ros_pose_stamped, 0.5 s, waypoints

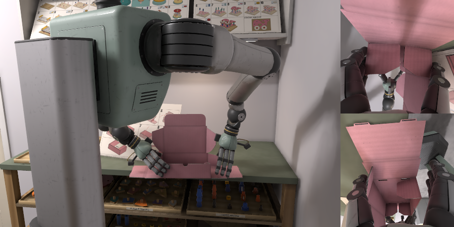R 567 -53 37, -17 22 -96, -80 -60 0, 126, tips 0 -76 144, 23 74 147, 0 74 147, -23 74 146. L 426 150 41, 50 -59 -64, 76 65 0, 126, tips 0 83 141, 23 -67 147, 0 -68 147, -23 -68 147. Base. Camera -431 -592 508, 76 62 -21, 63 -78 -2
right_pose: {position: {x: 0.5674, y: -0.0533, z: 0.0375}, orientation: {x: -0.887, y: 0.441, z: 0.124, w: 0.061}}
right_gripper: {position: 0.1261}
right_thumb: {thumb_x: 0.0000, thumb_y: -0.0762, thumb_z: 0.1445}
right_index: {index_x: 0.0230, index_y: 0.0743, index_z: 0.1466}
right_middle: {middle_x: 0.0000, middle_y: 0.0744, middle_z: 0.1466}
right_ring: {ring_x: -0.0230, ring_y: 0.0741, ring_z: 0.1464}
left_pose: {position: {x: 0.4255, y: 0.1496, z: 0.0406}, orientation: {x: 0.379, y: 0.822, z: -0.180, w: 0.385}}
left_gripper: {position: 0.1261}
left_thumb: {thumb_x: 0.0000, thumb_y: 0.0831, thumb_z: 0.1411}
left_index: {index_x: 0.0230, index_y: -0.0668, index_z: 0.1471}
left_middle: {middle_x: 0.0000, middle_y: -0.0681, middle_z: 0.1472}
left_ring: {ring_x: -0.0230, ring_y: -0.0677, ring_z: 0.1468}
base: {forward: 0.0000, left: 0.0000, turn_left: 0.000}

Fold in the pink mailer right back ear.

right_pose: {position: {x: 0.5029, y: -0.0160, z: 0.0369}, orientation: {x: -0.887, y: 0.441, z: 0.126, w: 0.062}}
right_gripper: {position: 0.1257}
right_thumb: {thumb_x: 0.0000, thumb_y: -0.0759, thumb_z: 0.1446}
right_index: {index_x: 0.0230, index_y: 0.0742, index_z: 0.1467}
right_middle: {middle_x: 0.0000, middle_y: 0.0743, middle_z: 0.1466}
right_ring: {ring_x: -0.0230, ring_y: 0.0741, ring_z: 0.1465}
left_pose: {position: {x: 0.4260, y: 0.1492, z: 0.0405}, orientation: {x: 0.377, y: 0.823, z: -0.180, w: 0.385}}
left_gripper: {position: 0.1188}
left_thumb: {thumb_x: 0.0000, thumb_y: 0.0697, thumb_z: 0.1472}
left_index: {index_x: 0.0230, index_y: -0.0569, index_z: 0.1492}
left_middle: {middle_x: 0.0000, middle_y: -0.0649, middle_z: 0.1483}
left_ring: {ring_x: -0.0230, ring_y: -0.0593, ring_z: 0.1489}
base: {forward: 0.0000, left: 0.0000, turn_left: 0.001}
